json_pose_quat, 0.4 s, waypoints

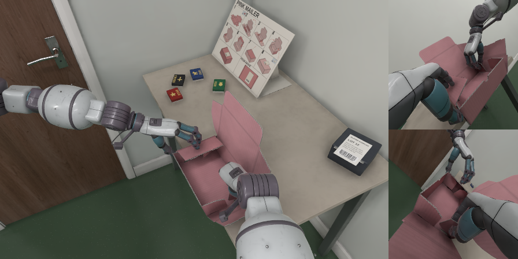R 758 -85 52, 25 1 -97, 24 97 7, 0, tips 20 47 152, 28 64 153, 3 62 154. L 721 145 87, 35 -29 -89, -68 58 -46, 80, tips 21 -10 155, 29 -109 155, 6 -113 155. Base. Camera 390 -424 864, 39 57 -72, 78 -62 -7
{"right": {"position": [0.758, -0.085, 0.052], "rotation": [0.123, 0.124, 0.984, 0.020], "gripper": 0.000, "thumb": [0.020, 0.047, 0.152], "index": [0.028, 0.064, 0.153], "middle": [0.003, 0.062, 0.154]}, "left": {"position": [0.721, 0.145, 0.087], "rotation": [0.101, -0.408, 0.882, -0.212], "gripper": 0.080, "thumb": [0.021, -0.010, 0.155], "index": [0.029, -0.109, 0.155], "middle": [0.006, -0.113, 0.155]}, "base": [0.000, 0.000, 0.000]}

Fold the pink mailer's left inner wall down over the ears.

{"right": {"position": [0.759, -0.086, 0.048], "rotation": [0.121, 0.125, 0.985, 0.021], "thumb": [0.029, 0.080, 0.137], "index": [0.029, 0.042, 0.142], "middle": [0.007, 0.049, 0.146]}, "left": {"position": [0.725, 0.142, 0.080], "rotation": [0.063, -0.369, 0.915, -0.149], "gripper": 0.059, "thumb": [0.022, -0.022, 0.154], "index": [0.029, -0.098, 0.154], "middle": [0.006, -0.104, 0.154]}}
